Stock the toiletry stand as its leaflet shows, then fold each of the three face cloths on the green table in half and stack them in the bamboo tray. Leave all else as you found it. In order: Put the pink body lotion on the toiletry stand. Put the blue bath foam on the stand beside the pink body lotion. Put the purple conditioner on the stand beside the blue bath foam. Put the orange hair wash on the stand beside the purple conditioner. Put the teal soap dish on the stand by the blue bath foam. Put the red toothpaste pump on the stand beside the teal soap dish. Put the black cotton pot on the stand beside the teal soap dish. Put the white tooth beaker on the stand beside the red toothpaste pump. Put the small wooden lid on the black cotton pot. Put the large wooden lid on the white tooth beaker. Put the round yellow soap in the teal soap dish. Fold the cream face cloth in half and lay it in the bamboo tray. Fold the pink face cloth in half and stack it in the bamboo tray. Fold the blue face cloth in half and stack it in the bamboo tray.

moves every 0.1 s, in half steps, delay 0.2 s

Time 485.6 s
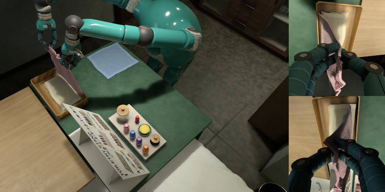C554 R387697462491596473572525565000t500493646i512503647m488504648e422660545 L419696432472596494430475433000t500508645i512497646m488497647e505662449

R500498500
hold
hold
L502500500
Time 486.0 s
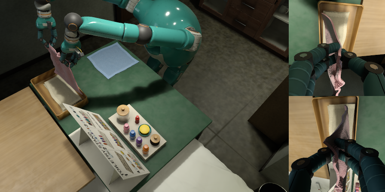C554 R388696463491596473572524565000t500493646i512503647m488504648e422659545 L419695433473596494430476433000t500508645i512497646m488497647e504663451

hold
hold
hold
hold
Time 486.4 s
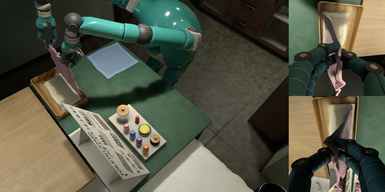C554 R388696463491596473572524565000t500493646i512503647m488504648e422659545 L419695433473596494430476432000t500508645i512497646m488497647e505662450

hold
hold
hold
hold
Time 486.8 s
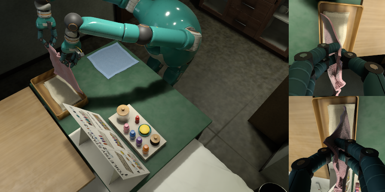C554 R388696463491596473572524565000t500493646i512503647m488504648e422659545 L419695433473596494430476432000t500508645i512497646m488497647e505662450

hold
hold
hold
hold
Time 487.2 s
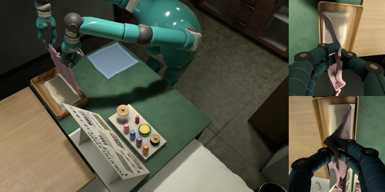C554 R388696463491596473572524565000t500493646i512503647m488504648e422659545 L419695433473596494430476432000t500508645i512497646m488497647e505662450

hold
hold
hold
hold
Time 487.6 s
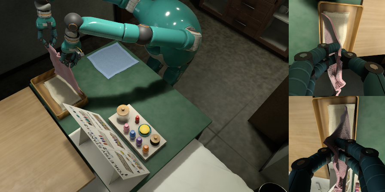C554 R388696463491596473572524565000t500493646i512503647m488504648e422659545 L419695433473596494430476432000t500508645i512497646m488497647e505662450

hold
hold
hold
hold
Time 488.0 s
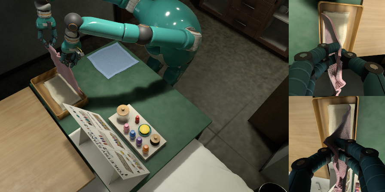C554 R388696463491596473572524565000t500493646i512503647m488504648e422659545 L419695433473596494430476432000t500508645i512497646m488497647e505662450

hold
hold
hold
hold
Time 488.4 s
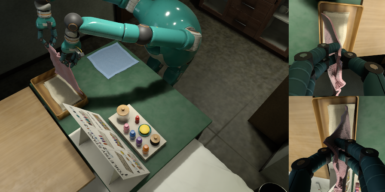C554 R388696463491596473572524565000t500493646i512503647m488504648e422659545 L419695433473596494430476432000t500508645i512497646m488497647e505662450

hold
hold
hold
hold
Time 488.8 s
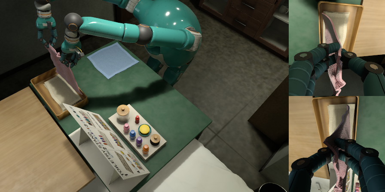C554 R388696463491596473572524565000t500493646i512503647m488504648e422659545 L419695433473596494430476432000t500508645i512497646m488497647e505662450

R502502502 L500502500
R505506505 L500504500498500500500
R508512508498500500500 L500508502498500502500
R510514510498502502500 L502510502498500502500
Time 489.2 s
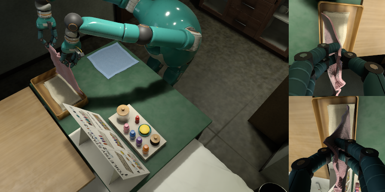C554 R388696463491596473572525565000t500493646i512503647m488504648e421659546 L419696433473596493430476433000t500508645i512497646m488497647e505662449

R509516510497502503500 L502510500498500502500
R508514506497500503500 L500512500497500503500
R503514503 L500512500497498503500
R500514500498500502500 L500512500499500504500
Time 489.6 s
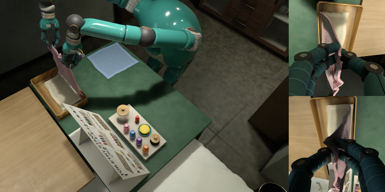C554 R390700465489595471572527564000t500493646i512503647m488504648e420660551 L419698433471595492431473433000t500508645i512497646m488497647e508662444

R498514498497500503500 L500512498499500504500
R497512497497502503500 L495512497497500503500
R495510497497502503500 L495510495497500503500
R493510497497500505500 L495510495497500505500
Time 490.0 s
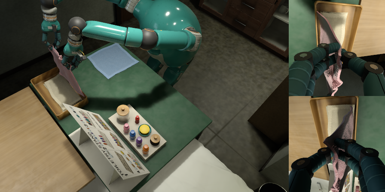C554 R390702464487594469572530563000t500493646i512503647m488504647e419661553 L419701432469594490432470433000t500508645i512497646m488497647e511662441

R492510494495500505500e500500508 L492510492495498505500
R491510490493502506500e501496506 L490510490493498506500
R487508489492502508500e499500504 L487510487494498508500
R484508485492502510500 L484508483492498510500
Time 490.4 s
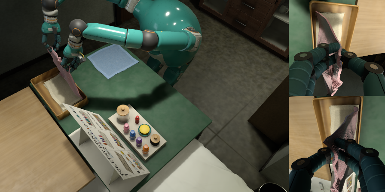C554 R388705463484593466571535561000t500493646i512503647m488504647e419661554 L417703431465593486434465434000t500508645i512497646m488497647e511662440

R482510484492502508500 L484510483492498508500
R484508483492502508500 L484510483492498508500
R482508486494502508500 L484510483492498508500
R484508485494502508500 L484508485494500508500
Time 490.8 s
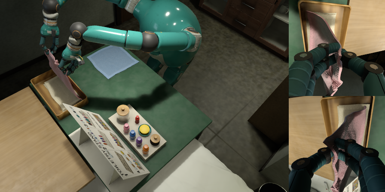C554 R384706459478589461570543558000t500493646i512503647m488504647e418662554 L413705427460589480437457435000t500508645i512497646m488497647e511664439

R484508483492502508500 L485508487494500508500
R482508484492500508500 L484508485492498508500
R482508486494500508500 L487508487494498508500
R485506487494502508500 L489508488495498507500
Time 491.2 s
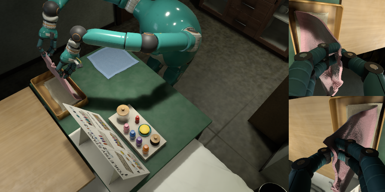C554 R381708456472586457568550555000t500493646i512503647m488504647e417664554 L410707424455586475440450437000t500507645i512497646m488497647e511665439

R490504490 L491504490495498505500
R494502493497500503500 L494502493497500503500
hold
R498500500
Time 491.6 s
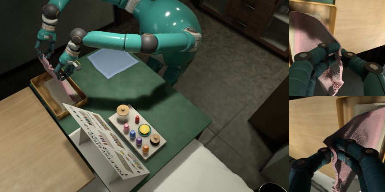C554 R378709453469583454566554553000t500493646i512503647m488504647e417664553 L408708422452583472443446438000t500507645i512497646m488497647e511666438

hold
hold
hold
hold
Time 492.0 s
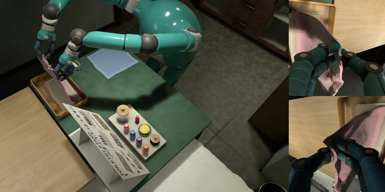C554 R378709453469583454566554552000t500493646i512503647m488504647e417665553 L408708422452583473443446438000t500507645i512497646m488497647e511666438

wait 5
R498504498 L497506497498500500500
R495510495 L494510493
R492518492498502502500 L490520490498500502500
R490524490 L487526487
R489528488497500503500 L484530483497498503500
R486530485497500505500 L481530482497498503500
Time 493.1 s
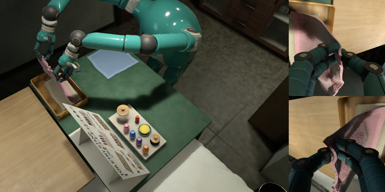C554 R377712452468582453566555552000t500493646i512503647m488504647e417666552 L406711420451582472443445439000t500507645i512497646m488497647e509669438

R487530487497500505500 L481532482497500505500
R487530487497502503500 L484532483497500505500
R487528489497502503500 L486530483497498503500
R487526489497500503500 L486526485497498503500
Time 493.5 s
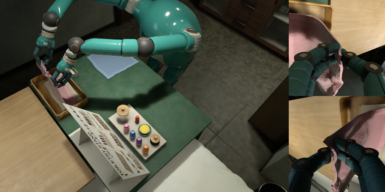C554 R374718449466580452564558550000t500493646i512503647m488504647e416670549 L402717416449581470445442439000t500507645i512497646m488497647e507674439

R487526489497500503500 L486526485497500503500
R487526489497500505500 L488528482495500503500
R489528488 L486526485
R490526490497502503500 L489526488497500503500
